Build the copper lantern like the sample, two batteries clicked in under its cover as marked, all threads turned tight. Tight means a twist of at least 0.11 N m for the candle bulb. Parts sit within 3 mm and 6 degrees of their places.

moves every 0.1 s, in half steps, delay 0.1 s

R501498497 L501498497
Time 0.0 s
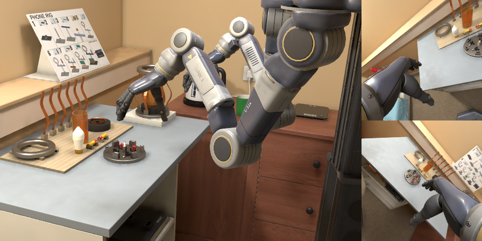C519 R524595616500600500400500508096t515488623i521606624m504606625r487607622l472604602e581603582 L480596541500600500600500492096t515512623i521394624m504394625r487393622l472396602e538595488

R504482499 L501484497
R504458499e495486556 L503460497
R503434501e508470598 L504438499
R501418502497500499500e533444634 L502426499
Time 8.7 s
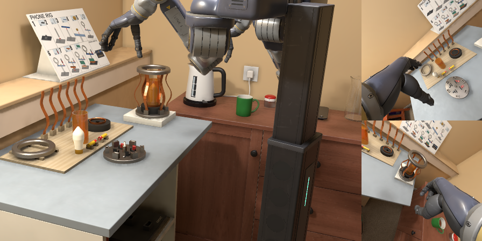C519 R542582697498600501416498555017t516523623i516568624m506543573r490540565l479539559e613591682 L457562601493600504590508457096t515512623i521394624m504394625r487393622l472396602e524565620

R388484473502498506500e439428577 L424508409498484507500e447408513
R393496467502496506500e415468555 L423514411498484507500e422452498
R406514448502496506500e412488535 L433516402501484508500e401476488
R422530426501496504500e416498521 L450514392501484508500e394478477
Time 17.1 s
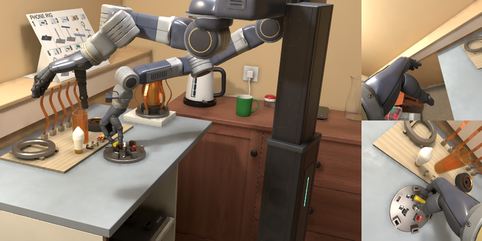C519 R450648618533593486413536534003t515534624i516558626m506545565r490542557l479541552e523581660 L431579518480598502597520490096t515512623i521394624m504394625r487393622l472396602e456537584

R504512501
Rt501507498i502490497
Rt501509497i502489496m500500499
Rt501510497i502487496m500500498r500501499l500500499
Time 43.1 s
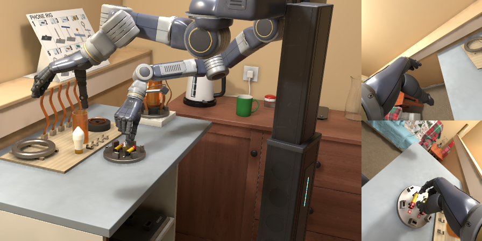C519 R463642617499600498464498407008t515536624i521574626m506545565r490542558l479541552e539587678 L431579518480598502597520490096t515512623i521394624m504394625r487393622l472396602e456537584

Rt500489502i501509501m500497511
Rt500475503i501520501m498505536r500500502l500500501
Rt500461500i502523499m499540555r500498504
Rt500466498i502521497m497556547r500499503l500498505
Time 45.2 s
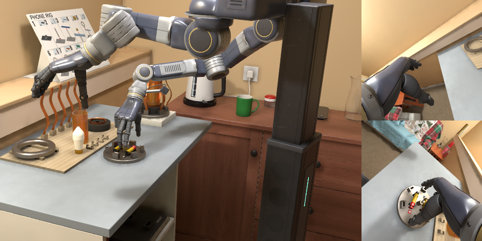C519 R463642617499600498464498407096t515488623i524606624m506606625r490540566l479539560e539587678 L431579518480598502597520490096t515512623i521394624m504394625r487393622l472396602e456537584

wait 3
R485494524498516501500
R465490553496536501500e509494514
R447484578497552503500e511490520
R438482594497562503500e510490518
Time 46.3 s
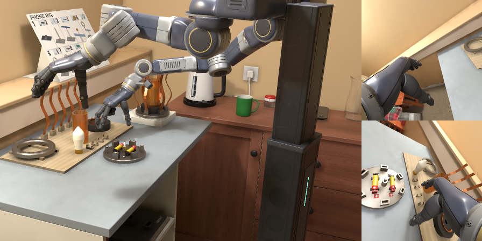C519 R443640647495600496412493453096t515488623i524606624m506606625r490540566l479539560e542585683 L431579518480598502597520490096t515512623i521394624m504394625r487393622l472396602e456537584

R454504599498568507500
R452498593500570506500
R454496584504566505500
R457498575504558505500
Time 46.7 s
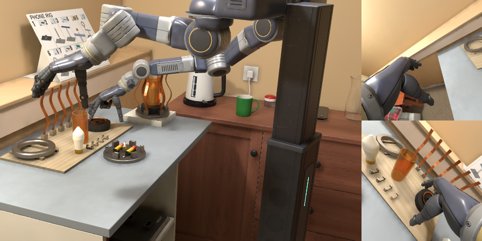C519 R432640669489599499401489504096t515488623i524606624m506606625r490540566l479539560e541584682 L431579518480598502597520490096t515512623i521394624m504394625r487393622l472396602e456537584

R469500554503542503500e462482481
R481500533503526501500
R492498515503512501500
hold
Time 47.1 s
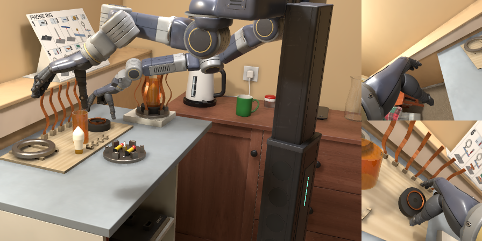C519 R425640680488599503406488531096t515488623i524606624m506606625r490540566l479539560e534581679 L430579518480598502597520490096t515512623i521394624m504394625r487393622l472396602e456537584

hold
hold
hold
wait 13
R502516499
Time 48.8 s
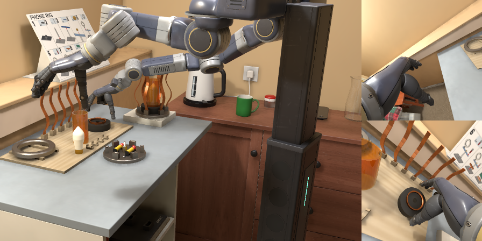C519 R425640680488599504406487531096t515488623i524606624m506606625r490540566l479539560e534581678 L431579518480598502597520490096t515512623i521394624m504394625r487393622l472396602e456537584

R499534498500502500500
R499538498
R502530499
R504516501
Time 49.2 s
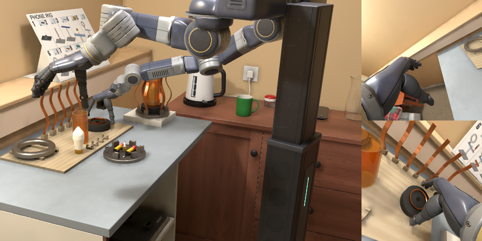C519 R424646679488599504406487532096t515488623i524606624m506606625r490540566l479539560e532582675 L431579518480598502597520490096t515512623i521394624m504394625r487393622l472396602e456537584

R504504499
hold
hold
hold
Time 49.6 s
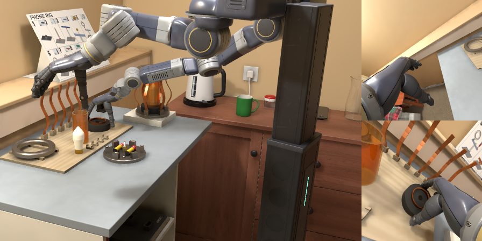C519 R424649679488599504406487532096t515488623i524606624m506606625r490540566l479539560e532583674 L431579518480598502597520490096t515512623i521394624m504394625r487393622l472396602e456537584

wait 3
Rt500502501i500498501m501499500
Rt500514501i500488501m500491500
Rt500516501i500486501m500488500
Rt500512501i500488500m500499500
Rt501499502i500497500m500499500
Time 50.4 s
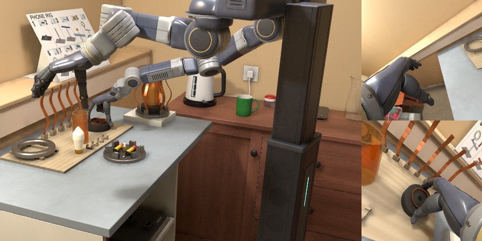C519 R424648679488599504406487532088t515495623i524594625m506601625r490540566l479539560e532583674 L431579518480598502597520490096t515512623i521394624m504394625r487393622l472396602e456537584

Rt500503502i499499501m500498501r500500499l500501499
Ri499497502m500495501r500500497l500500498
Rt500509502i499496501m500494501l500500497
Rt500509501i500496500r500500497l500500497
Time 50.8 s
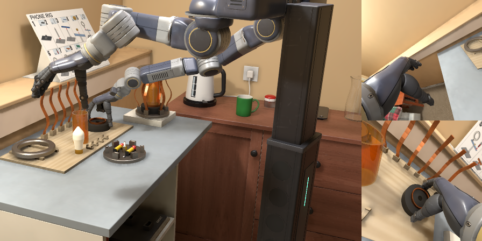C519 R424648679487599504406487532086t515496625i523595626m506600626r490540564l479539558e532583674 L431579518480598502597520490096t515512623i521394624m504394625r487393622l472396602e456537584

Rt500510501i500495500m500495500r500500497
Rt500510501i500494500m500495500r500500497l501501498
Rt500511501i500492501m500494500r500500497l501501498
Rt501513501i499491501m500493500l500501498
Rt501515501i499490501r500501498l500500498
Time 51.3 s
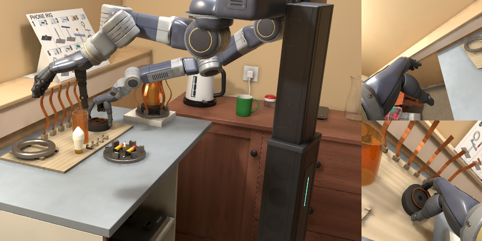C519 R424648680487599504406487532082t515499626i524594626m506597625r490540560l479540555e532583674 L431579518480598502597520490096t515512623i521394624m504394625r487393622l472396602e456537584

Rt501516501i499489501m500493501r500501498l500501498
Rt501517501i499488501l500501498
Rr499501498
R504500501
R506492500
R506480500m500493500r500501499l500501499
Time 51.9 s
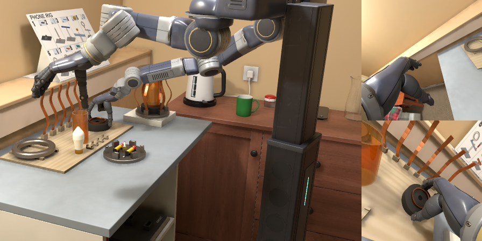C519 R424648680487599504406487532081t515499625i524594626m506596625r490542557l478541552e532583674 L431579518480598502597520490096t515512623i521394624m504394625r487393622l472396602e456537584

R504476499
R502476499
R504484499
hold
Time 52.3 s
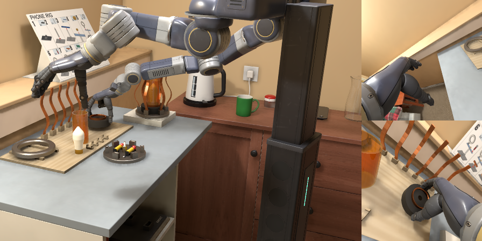C519 R425644680488599504406487532081t515499625i524594626m506595625r490542556l478542551e533582676 L431579518480598502597520490096t515512623i521394624m504394625r487393622l472396602e456537584

hold
hold
R516492478500488500500
R533484454502474499500e533510525
R552480433503462501500e546514531
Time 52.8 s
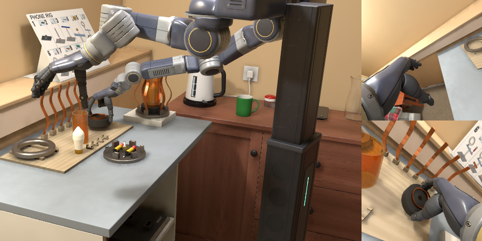C519 R426643677488599503405487528081t515499625i524594626m506595625r490542556l478542551e535583677 L430579518480598502597520490096t515512623i521394624m504394625r487393622l472396602e456537584

R561478415503454501500e552516530
R562474406502452499500e543512524
R559472403500452500500e531504519
R554472401500452500500e522498516
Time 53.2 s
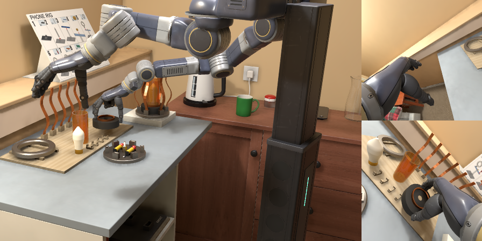C519 R438638660486599502401486497081t515499625i524594626m506595625r490542556l478542551e545586684 L431579518480598502597520490096t515512623i521394624m504394625r487393622l472396602e456537584

R552474399501454502500e512496511
R551480397501454502500e504496507
R554490399501454502500e499496503
R553500405500458500500
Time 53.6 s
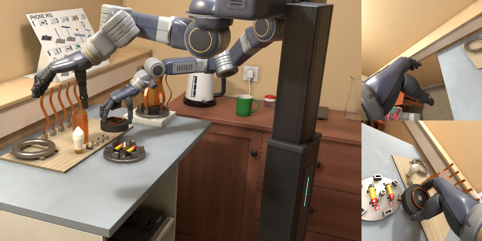C519 R449633638485599498409485462081t515499625i524594626m506595625r490542556l478542551e549586687 L431579518480598502597520490096t515512623i521394624m504394625r487393622l472396602e456537584

R548508415500464500500
R532520443501474502500
R518528471501486502500
R507528489
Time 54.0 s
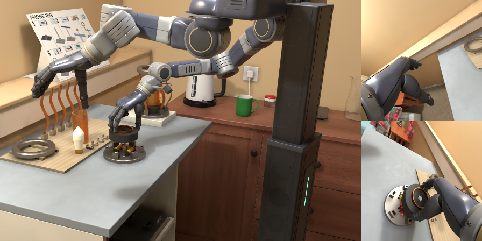C519 R459635620485599495422485439081t515499625i524594626m506595625r490542556l478542551e549587685 L431579518480598502597520490096t515512623i521394624m504394625r487393622l472396602e456537584

R503526497
R503516501
hold
hold
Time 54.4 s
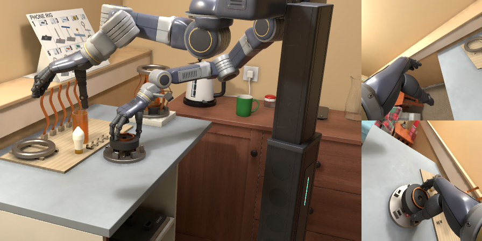C519 R459641619485599494424485437081t515499625i524594626m506595625r490542556l478542551e550589684 L431579518480598502597520490096t515512623i521394624m504394625r487393622l472396602e456537584

hold
hold
R504508501
R504518501499500498500
R504520501
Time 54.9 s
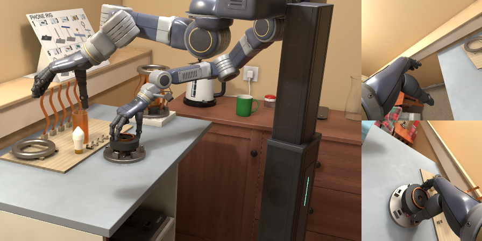C519 R459642619485599494424485437081t515499625i524594626m506595625r490542556l478542551e550590684 L431579518480598502597520490096t515512623i521394624m504394625r487393622l472396602e456537584

R504520499
R502520499e499502498
R502518499e497500499
R503510501
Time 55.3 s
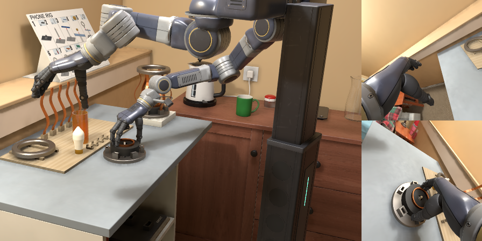C519 R460647619486599494423485437081t515499625i524594626m506595625r490542556l478542551e550591682 L431579518480598502597520490096t515512623i521394624m504394625r487393622l472396602e456537584

Rt500518501i499489500m501495500
hold
hold
hold
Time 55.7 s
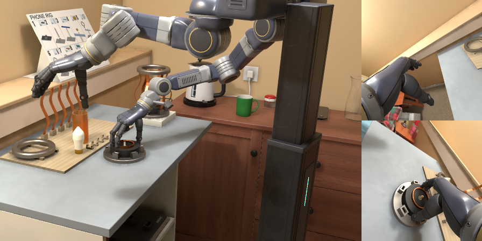C519 R459647619486599494424485437081t514499625i524594625m506595625r490542556l478542551e550591682 L431579518480598502597520490096t515512623i521394624m504394625r487393622l472396602e456537584

Rt501509501i499494501m500497500
Rt501500500i500500501m500499500
Rt500498500i500501500m500501500
Rt500497500i500502500m500503500
Rt500497500i500503500m500504500
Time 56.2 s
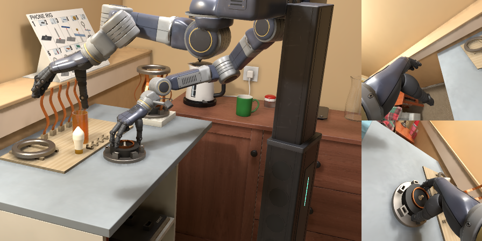C519 R459648619486599494423485437084t514497625i524596626m506596625r490542556l478542551e550591682 L431579518480598502597520490096t515512623i521394624m504394625r487393622l472396602e456537584

Rt500495499i499506500m500508500r500499502l500499501
Ri499505500m500508500r500497503l501498505
Rt501497499i499506498r500499506l500499503
Rm500501500r500499504l501498505
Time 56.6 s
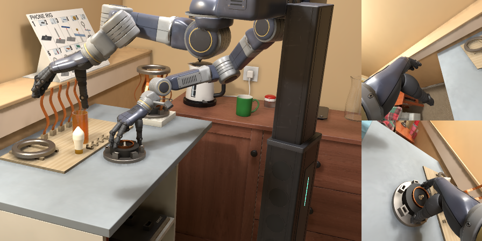C519 R460648619486599494423485437095t514493624i524602625m507604625r490541558l478541553e550591682 L431579518480598502597520490096t515512623i521394624m504394625r487393622l472396602e456537584

Rt501498500i500503499m500499501r500500503l500499504
Rr500500502
Rm500498501r500500502l500500502
Ri501500500m500498500r500500502
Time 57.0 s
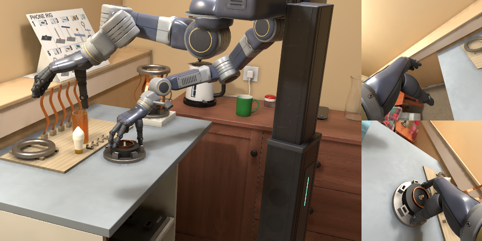C519 R460648619486599494423485437096t515490624i523605625m507605625r490540563l478539558e550591682 L431579518480598502597520490096t515512623i521394624m504394625r487393622l472396602e456537584

Ri500498501r500500502l501500501
Rr500500502
R502488499500502500500
R502468499
R497452499
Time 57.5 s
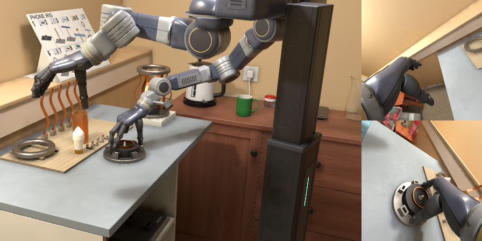C519 R459647619486599494423485438096t515490624i523603625m507604625r490540566l479539559e550591682 L431579518480598502597520490096t515512623i521394624m504394625r487393622l472396602e456537584

R487446494500504500500
R463446484501510497500
R434444477502516493500e421458475
R410444474501522491500e403446460
